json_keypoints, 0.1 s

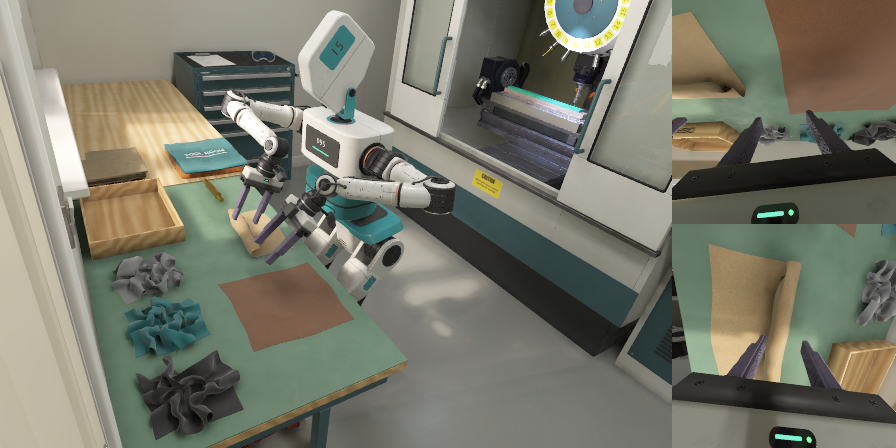R 451 26 61, 40 -6 -92, 91 -12 40, 64. L 504 255 89, 65 -20 -73, 16 98 -13, 80. Base. Camera 1026 1214 837, -54 -67 -51, -81 59 8
{"right": {"points": [402.8, 33.5, 171.3, 412.3, 31.7, 44.5, 488.9, 21.2, 78.5]}, "left": {"points": [426.1, 279.1, 176.7, 512.3, 304.1, 82.6, 496.5, 206.0, 95.4]}, "base": [0.0, 0.0, 0.000]}

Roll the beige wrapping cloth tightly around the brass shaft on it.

{"right": {"points": [402.7, 33.0, 171.3, 412.3, 31.6, 44.5, 488.9, 21.1, 78.5]}, "left": {"points": [425.8, 278.7, 176.8, 511.9, 304.1, 82.7, 496.5, 205.9, 95.5]}}
